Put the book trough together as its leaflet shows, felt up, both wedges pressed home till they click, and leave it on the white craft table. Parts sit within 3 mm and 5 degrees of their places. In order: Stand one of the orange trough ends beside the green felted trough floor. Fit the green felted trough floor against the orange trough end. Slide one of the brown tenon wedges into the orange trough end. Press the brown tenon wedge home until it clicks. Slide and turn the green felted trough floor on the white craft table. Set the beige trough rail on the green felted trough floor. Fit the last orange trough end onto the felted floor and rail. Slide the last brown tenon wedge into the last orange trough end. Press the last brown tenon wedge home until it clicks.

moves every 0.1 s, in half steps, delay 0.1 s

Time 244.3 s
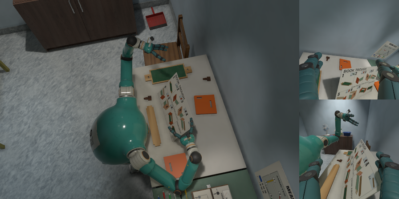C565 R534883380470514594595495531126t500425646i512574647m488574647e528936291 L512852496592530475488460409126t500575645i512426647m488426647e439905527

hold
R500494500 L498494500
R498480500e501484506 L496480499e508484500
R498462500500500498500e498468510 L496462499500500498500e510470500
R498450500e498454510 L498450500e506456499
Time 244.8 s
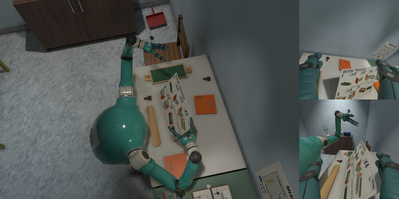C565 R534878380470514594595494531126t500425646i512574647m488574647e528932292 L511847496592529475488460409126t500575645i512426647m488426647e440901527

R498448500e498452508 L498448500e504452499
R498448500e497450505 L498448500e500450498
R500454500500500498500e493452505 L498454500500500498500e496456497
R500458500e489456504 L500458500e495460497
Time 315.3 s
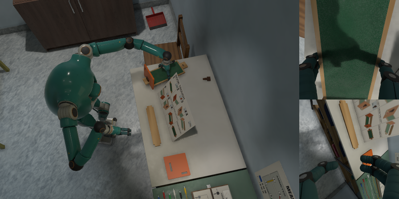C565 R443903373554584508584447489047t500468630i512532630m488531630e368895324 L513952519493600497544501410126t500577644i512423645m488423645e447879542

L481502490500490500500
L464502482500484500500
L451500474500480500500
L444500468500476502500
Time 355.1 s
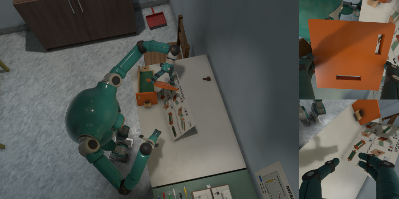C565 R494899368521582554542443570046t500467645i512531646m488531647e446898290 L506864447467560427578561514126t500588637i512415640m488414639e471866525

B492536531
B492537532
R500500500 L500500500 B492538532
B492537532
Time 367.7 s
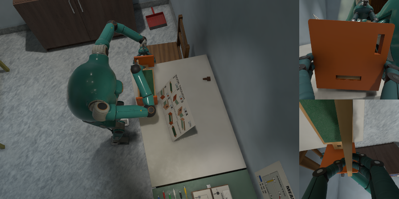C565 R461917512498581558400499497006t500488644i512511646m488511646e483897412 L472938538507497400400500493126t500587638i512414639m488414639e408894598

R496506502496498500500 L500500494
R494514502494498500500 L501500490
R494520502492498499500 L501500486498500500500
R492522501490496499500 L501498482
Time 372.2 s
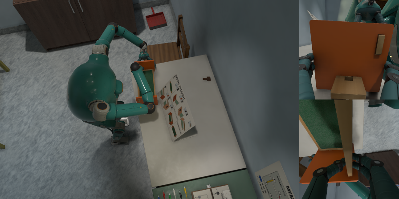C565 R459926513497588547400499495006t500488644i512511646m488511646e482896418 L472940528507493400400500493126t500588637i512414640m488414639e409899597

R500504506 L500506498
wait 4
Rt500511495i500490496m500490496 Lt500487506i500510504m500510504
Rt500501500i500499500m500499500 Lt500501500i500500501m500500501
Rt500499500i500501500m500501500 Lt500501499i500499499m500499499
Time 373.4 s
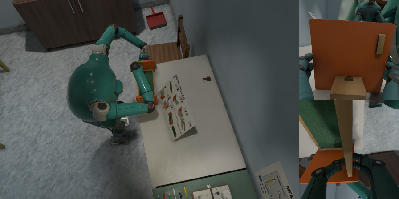C565 R459927514497589546400499494014t500484645i512515646m488515646e482896419 L472941528507492401400500493126t500592634i512411637m488411636e410901596

Li500495497
hold
Lm500498499
R500496498m500501501 L500500506
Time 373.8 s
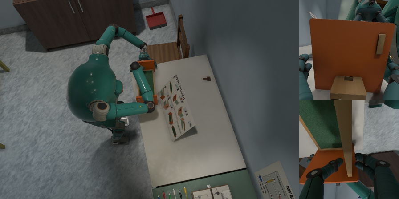C565 R459927514497589546400499494029t500476645i512522646m488522646e482896419 L472941528507492401400500493126t500596631i512405633m488406634e409901596

R501486492 L499502514
R501470484 L498498528
R502452474e509480489 L496488546
R501436466e511472485 L498476558
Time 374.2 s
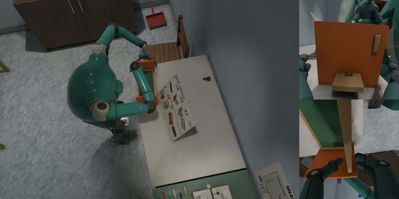C565 R459922512497589546400499495029t500476645i512522646m488523647e483895418 L472941532507492401400500493126t500596631i512404633m488405633e409900596

R503424462e513462483 L497462562
R503430466 L496460554
R502450474 L497468540
R501472484 L498480522
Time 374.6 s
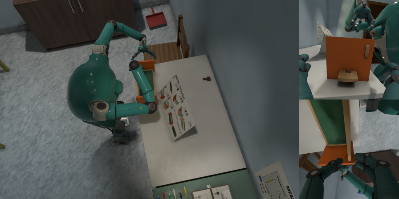C565 R460906503497589546400499495029t500476645i512522646m488523647e486886414 L471932546507492401400500493126t500596631i512404633m488405633e407892599

R500488494 L499492508
hold
L500500500
hold
hold
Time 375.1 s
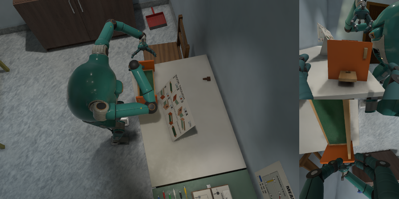C565 R460904503497589546400499494029t500476645i512522646m488523647e486885413 L471931547507492401400500493126t500596631i512404633m488405633e407891599

Lt500499501i500501501m500501501
Lt500494506i500506505m500506505
Lt500487510i500514509m500513509
Lt500482512i500518511m500518511
Lt500484509i500516509m500516509
Lt500490506i500510506
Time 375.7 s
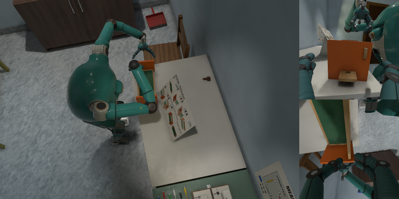C565 R460904503497589546400499494029t500476645i512522646m488523647e486885413 L471931547507492401400500493126t500582642i512419642m488419643e407891599

hold
hold
hold
R500496498 L507498511508502495500t500492500i500509500m500510501
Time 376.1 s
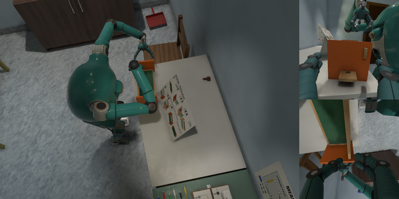C565 R460904503497589546400499494029t500476645i512522646m488523647e486885413 L471931547507492401400500493126t500575646i512426647m488426646e407891599

R500492498 L514496525517506489500t500488500i500512500m500513501
R502488498500502498500 L523494542529512482500i500511500m500512500
R502484496 L530494556540516477500t500492499i500511499m500510499
R502480496500502500500 L535490565546518473500t500494499i500511499m500510499
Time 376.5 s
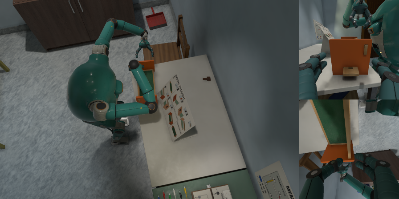C565 R460902502498589546400500495029t500476645i512522646m488523647e486883413 L474931553501508400401510500107t500563646i512438647m488440647e412887599

R502478496500502500500 L537490569548520472500t500494500i500511500m500511500
R500478496 L537490571550520474500t500493500i500512499m500512499
R500476496 L540490573552520476500t500492500i500513495m500512495
R500478496500500498500 L541490569550520478500t500492500i500513491m500512490
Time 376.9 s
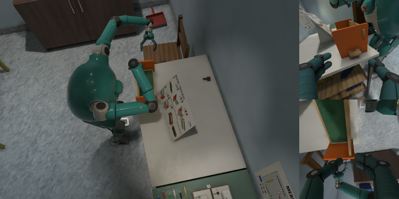C565 R460898501498589546400500496029t500476645i512522646m488523647e487880414 L482929570492545411406526521085t500555646i512453646m488454646e421880598

R500480498 L539492563548518482500t500492500i500506494m500506494
R500484500 L530494550537514487500t500491496i500504493m500504493
R500490500 L517496533525508492500t500491493i500503494m500503495
L509498517512504495500t500491489
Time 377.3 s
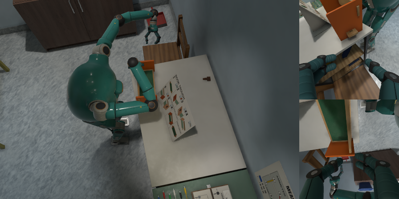C565 R460894501499589547400501496029t500476645i512522646m488523647e487877414 L489928583489570430413527540063t500544644i512464637m488464637e427877596

Lt500495493
Lt500496495
Lt500498497
Lt500499503i500502500m500503499
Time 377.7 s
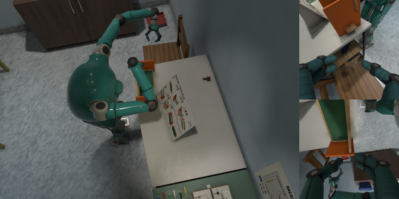C565 R460893501499589547400501496029t500476645i512522646m488523647e487877414 L490928584490573432413527542053t500536634i512466633m488466634e427876596

Lt500501502i500499500m500500499
Lt500499500i500501500m500501500 B500500497
Lt500499496i500499500m500499500 B501500489
B502501477
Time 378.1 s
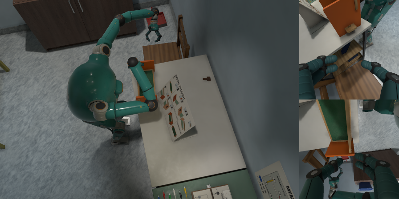C565 R460893501499589547400501497029t500476645i512522646m488523647e487877413 L491928583489573432414527543052t500536635i512466633m488467633e429876595

B503503466
B503503455
B504504445
B505504437
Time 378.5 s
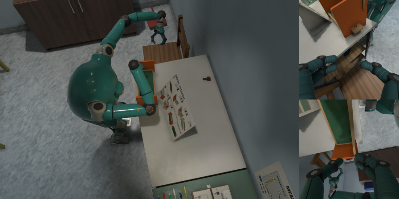C565 R466893493505589546400501508029t500476645i512522646m488523647e481877401 L505928572482573434419527552052t500535632i512466633m488466633e448876590

B506505430
B506505426
R500500500 B506505425
B506505423
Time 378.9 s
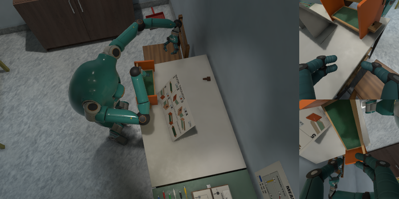C565 R474893477514588544404501529029t500476645i512522646m488523647e468877384 L529928546468573439432527568052t500535632i512466633m488466633e477876576

B505505424
B505504429
B505504434
B505504439
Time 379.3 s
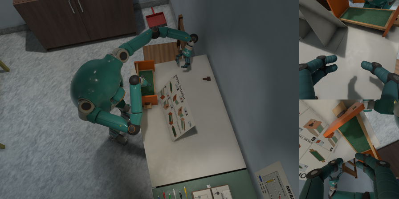C565 R477893462523588541412501548029t500476645i512522646m488523647e456877373 L545928518456573447447527581052t500535632i512466633m488466633e498876560

B504504449
B503503458
B502502469
B502501480
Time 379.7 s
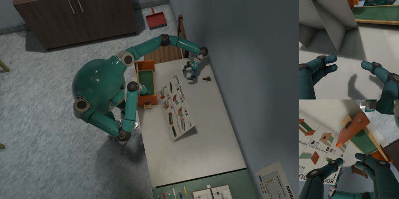C565 R478893448530588536422501562029t500476645i512522646m488523647e441877364 L555928491448573456462527589052t500535632i512466633m488466633e516876540

B501500491
hold
hold
hold
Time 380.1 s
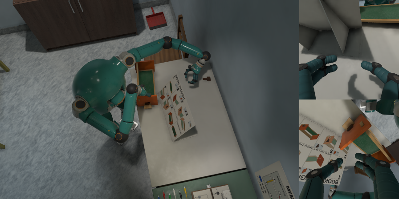C565 R478893445530588535423501564029t500476645i512522646m488523647e440877363 L556928487447573457464527589052t500535632i512466633m488466633e517876538

hold
hold
R501498502 L514502505504502495500
R501494504 L530504512509506485500
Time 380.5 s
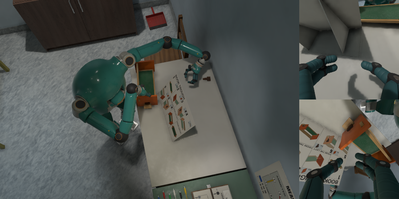C565 R478893445530589535423501564029t500476645i512522646m488523647e440877363 L557928487448574458465527590052t500535632i512466633m488466633e518876537

R501490507500498500500 L552506521516510475500
R502488509 L571510526520514467500
R502488509498498501500 L583514529522516460500
R502488509 L586518529524516459500
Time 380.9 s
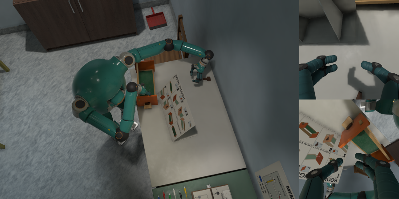C565 R478891447530589535423501563029t500476645i512522646m488523647e441876364 L569930492460587471477521595052t500535632i512466633m488466633e520876532

R503486508501498502500 L586522529523514457500
R504488505 L588528528523514457500
R502490503 L586532527521514458500
R502492503 L578536523518514461500
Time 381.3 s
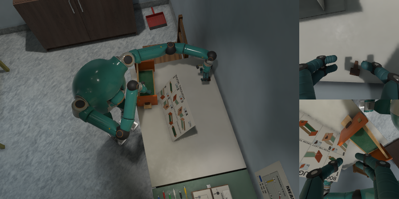C565 R479888448529589536422500563029t500476645i512522646m488523647e442874366 L588936499486599490492509599052t500535632i512466633m488466633e523875524

R502494503501500502500 L563544519516510468500
R501496502 L545550513510508477500
L526544508506504488500
L512534503
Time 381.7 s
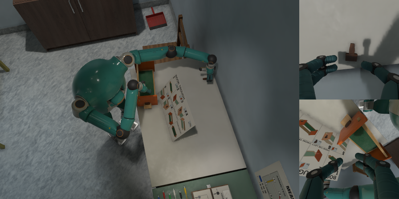C565 R479887449528589536422499563029t500476645i512522646m488523647e442873367 L601946503506600500501500600052t500535632i512466633m488466633e524880518

L504518499500500497500
hold
hold
hold
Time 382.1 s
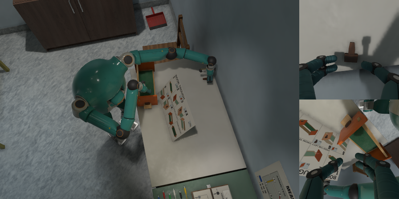C565 R479887449528589536422499563029t500476645i512522646m488523647e442873367 L601949503507600500501500600052t500535632i512466633m488466633e524881517

hold
L502512506500500497500
L506526511499500496500
L507536509499500496500
L506540505
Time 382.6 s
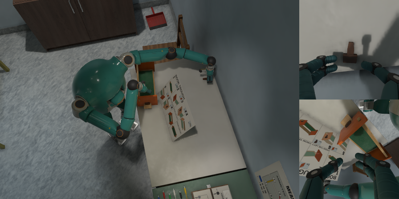C565 R479887449528589536422499563029t500476645i512522646m488523647e442873367 L602951505509600500501500600052t500535632i512466633m488466633e524882518

L505534504500500497500
L503524500
L500512500
hold
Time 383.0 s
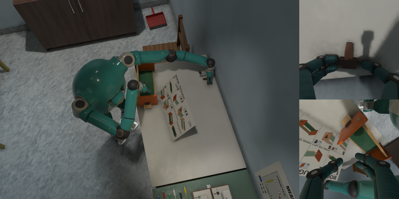C565 R479887449528589536422499563029t500476645i512522646m488523647e442873367 L603958505511599499501500600052t500535632i512466632m488466633e524886515

hold
Lt500496498i500505499m500504498
Lt500488498i500513499m500512498
L500506503i500512499
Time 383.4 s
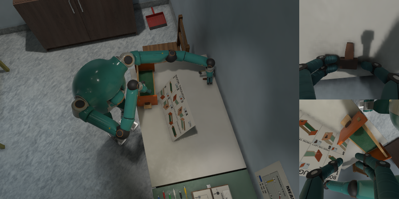C565 R479887449528589536422499563029t500476645i512522646m488523647e442873367 L603958505511599499501501600043t500531630i512470631m488470632e524886514

Lt500492499i500512500m500509499
Lt500495498i500501499m500502498
L500504503t500489495i500505497m500506496
Lt500484493i500508496m500510495
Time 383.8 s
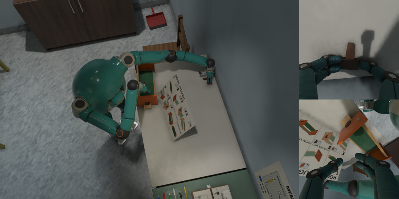C565 R479887449528589536422499563029t500476645i512522646m488523647e442873367 L603959505511599499501500600036t500527630i512474630m488474631e524886514

Lt500484493i500511496m500512495
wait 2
L501496502t500486493
L501486502
L500468500
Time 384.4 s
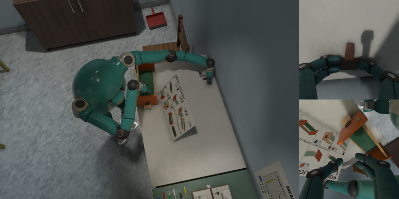C565 R479887449528589536422499563029t500476645i512522646m488523647e442873367 L603957506511599500501500600034t500525630i512474630m488474631e524886515

L497454500497502500500
L491446505487506500500
L482446509474512500500
L472454516460518498500
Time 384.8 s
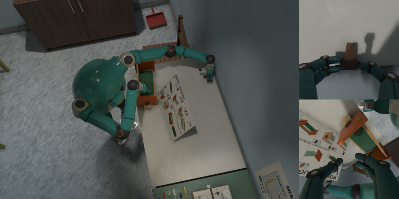C565 R479887449528589536422499563029t500476645i512522646m488523647e442873367 L601947506511599490506509599034t500525630i512474630m488474631e522880527

L466462519449522496500
L463466518446524496500
L463468518445526494500
L458470520445524494500
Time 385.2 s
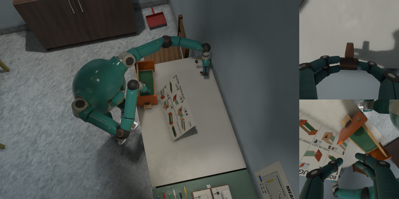C565 R479887449528589536422499563029t500476645i512522646m488523647e442873367 L594940509510590457521540589034t500525630i512474630m488474631e516877541

L453472524449522494500
L448476528459516489500
L442484527469510489500
L441486525473508488500e453460554
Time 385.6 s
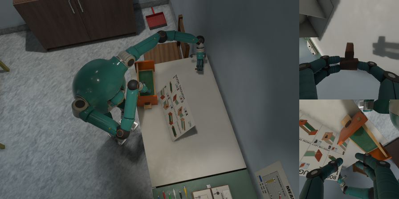C565 R479887449528589536422499563029t500476645i512522646m488523647e442873367 L582933514508568427538566565034t500525630i512474630m488474631e505875556

Re500500500 L446488524479506489500e462460539
Re500502500 L450490524481506489500e466464531
L449492522483504491500
R500500500 L449494522483504491500
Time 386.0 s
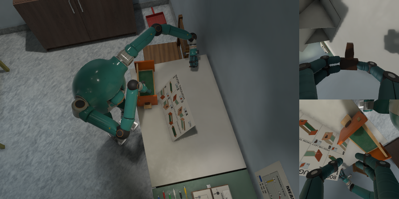C565 R479887449528589536422499563029t500476645i512522646m488523647e442873367 L571930518510556418547571553034t500525630i512474630m488474631e497866564

L447492523481504489500e457494536
L443492524481504489500e444516548
L441490528483506488500e440524549
L429490529481506482500e428522551
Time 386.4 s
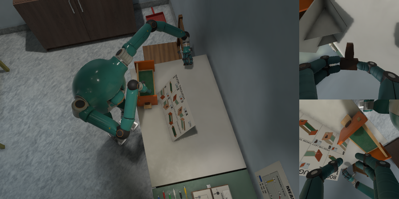C565 R479887449528589536422499563029t500476645i512522646m488523647e442873367 L559928523511544411555572542034t500525630i512474630m488474631e486867573

L412490533480506478500
L401490536482506476500
L400492537485506474500
L403494535488504474500
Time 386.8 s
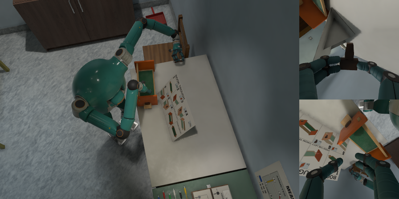C565 R479887449528589536422499562029t500476645i512522646m488523647e442873367 L538926530514529406569565531034t500525630i512474630m488474631e465871583

L402496533489504473500
L402496533488506471500
L400496534488506471500
L400498532488506471500
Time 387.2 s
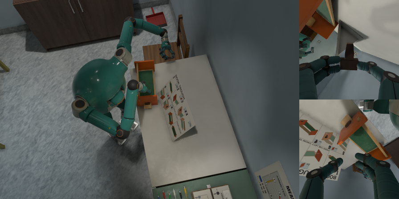C565 R479887449528589536422499563029t500476645i512522646m488523647e442873367 L519925536517520403581553525034t500525630i512474630m488474631e448874587

L401498529486508468500
L400498524486510465500e425528492
L402500523485510464500e429530487
L402502523483510462500e434534483
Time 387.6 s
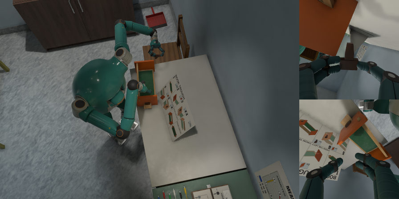C565 R479887449528589536422499563029t500476645i512522646m488523647e442873367 L497924542514506401593533516034t500525630i512474630m488474631e429880586

L400502522483510462500e437534481
L410506514486510465500e446534479
L425512505490508470500e460532481
L450522491491506479500e475530484
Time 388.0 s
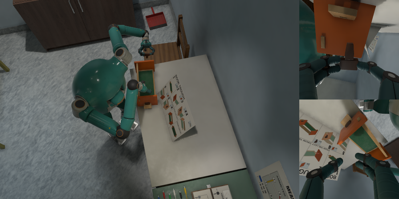C565 R479887449528589536422499563029t500476645i512522646m488523647e442873367 L474925546507491401600505507034t500525630i512474630m488474631e412889581

L474528477494504489500
L490528475
L498522481
L501512489
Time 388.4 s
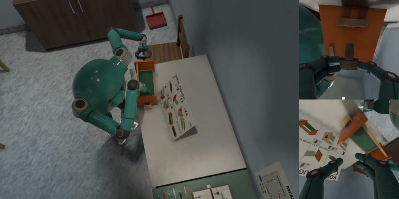C565 R479887449528589536422499563029t500476645i512522646m488523647e442873367 L471930542505488401600500505034t500525630i512474630m488474631e410893579

hold
hold
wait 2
L501504492
L502508480
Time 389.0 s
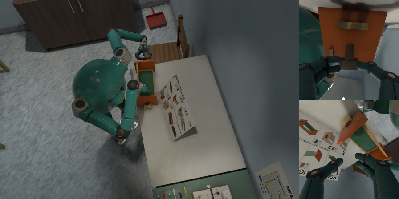C565 R479887449528589536422499563029t500476645i512522646m488523647e442873367 L471931541505488401600500505034t500525630i512474630m488474631e410894579

L504512469502500499500
L505516464503502500500
L504514469
L504510476
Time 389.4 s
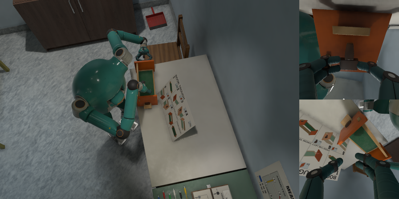C565 R479887449528589536422499563029t500476645i512522646m488523647e442873367 L472934534504489401600500504034t500525630i512474630m488474631e410896578

L502506486
hold
hold
hold
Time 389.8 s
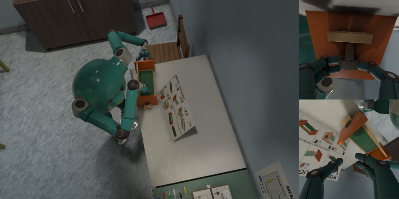C565 R479887449528589536422499563029t500476645i512522646m488523647e442873367 L472935531504489401600500504034t500525630i512474630m488474631e410897578

hold
L499502493500498500500
L500504487
L500506490
L500508497
L500512500t500485492m500511496
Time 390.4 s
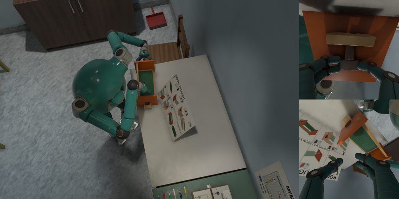C565 R479887449528589536422499563029t500476645i512522646m488523647e442873367 L472936530505489401600500505034t500525630i512474630m488474631e410898577

L500514500
hold
hold
hold
